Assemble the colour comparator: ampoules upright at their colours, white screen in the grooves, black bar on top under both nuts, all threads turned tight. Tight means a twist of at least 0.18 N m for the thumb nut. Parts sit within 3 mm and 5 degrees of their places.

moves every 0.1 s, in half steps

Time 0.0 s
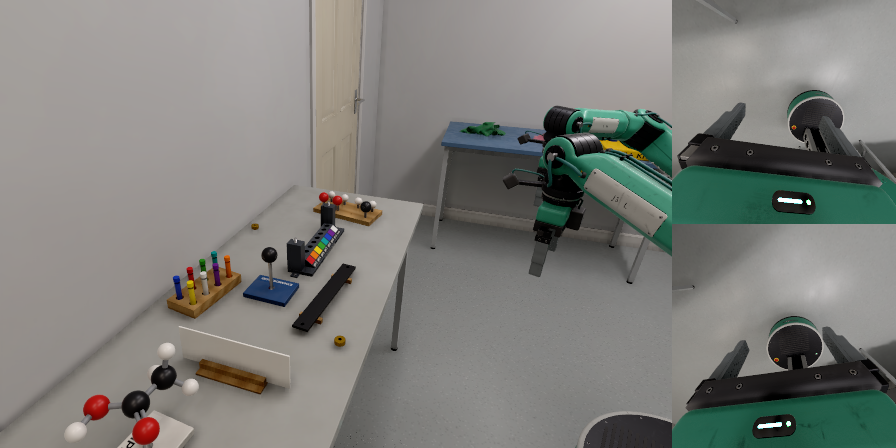C527 R650616524501600500561500579110e733574564 L606609429500600500560500580110e643576346

R503498501 L503498501
R503496501 L504494501
R504488499e497492499 L504486501e499488503
R504476499e497478499 L504476499e499476503
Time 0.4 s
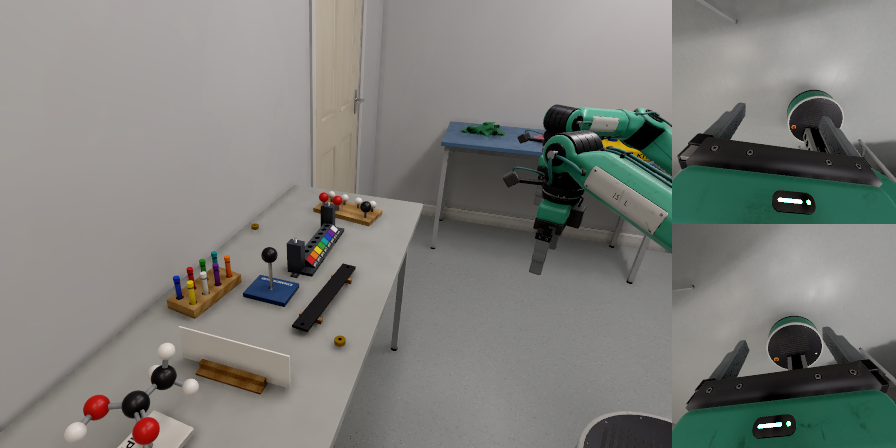C527 R650615524501600500561500579110e733574564 L606608429501600500560500580110e643575346

R504464501e497468499 L504464499e497466503
R504456501e496464499 L504456501e498460505
R503448501e497458497 L503448501e498454507
R503450501e497458497 L503450501e498454505
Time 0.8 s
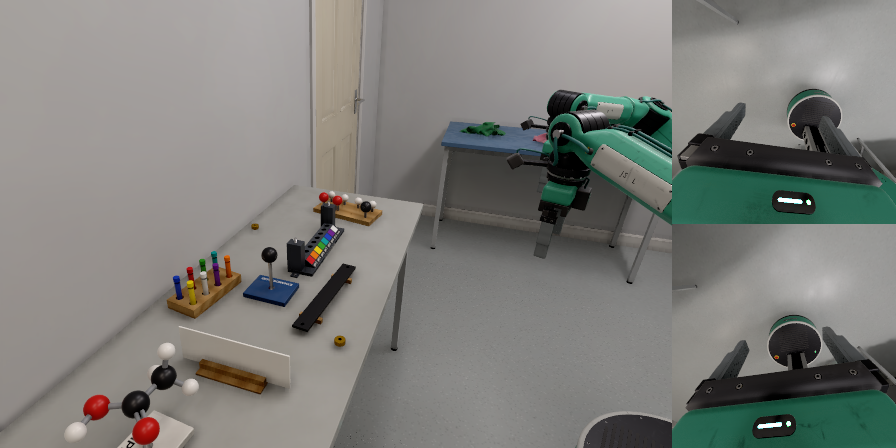C527 R650604524501600500561500579110e733565564 L606597429501600500560499580110e644567346

R502454499e495460498 L503452501e498456505
R502456499e496460499 L504454499e497456503
R504454501e497458499 L504452499e499454503
R504452501e497458499 L504454501e499454504
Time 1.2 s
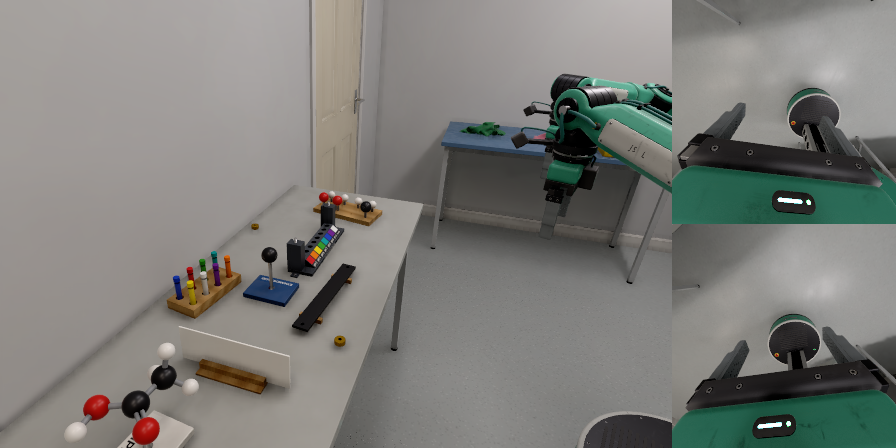C527 R650595524501600500561500579110e733556564 L606588429501600500560499580110e644557346

R504456501e497460499 L503456501e498456505
R503458501e496462499 L503458501e497458503
R503456501e496460499 L503456501e497456503
R504456499e497458499 L504454501e499456503
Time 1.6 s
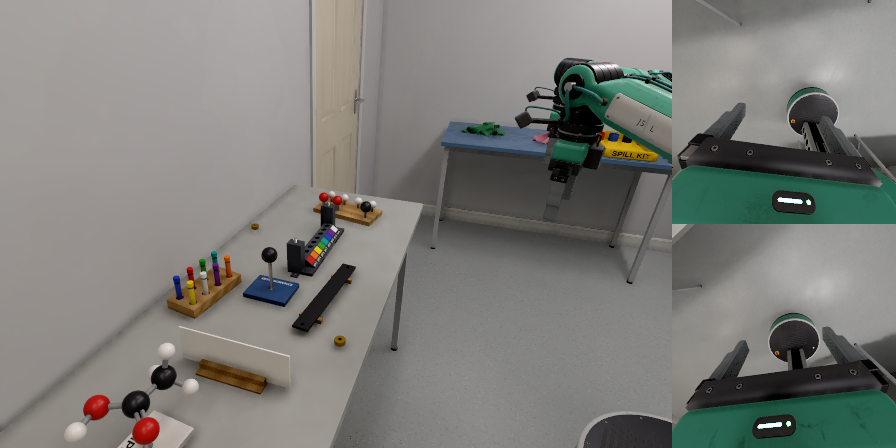C527 R650585524501600500561500579110e733546564 L606579429501600500560500580110e643548346

R504456499e497460499 L504454499e499456503
R504456501e497460499 L504456499e499458503
R503458501e497462499 L504458501e497458503
R503458501e496462499 L504458501e498458505
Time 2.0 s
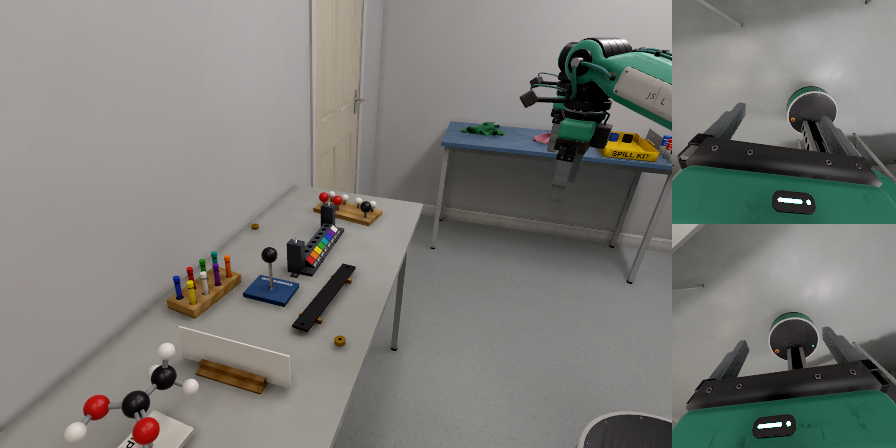C527 R650577524501600500561500579110e733537564 L606570429501600500560500580110e644539346

R504456501e496460499 L503454501e498456505
R504456501e497460499 L503454501e498456505
R504458501e497460499 L504456501e497458503
R504462499e496464499 L504462501e499460503
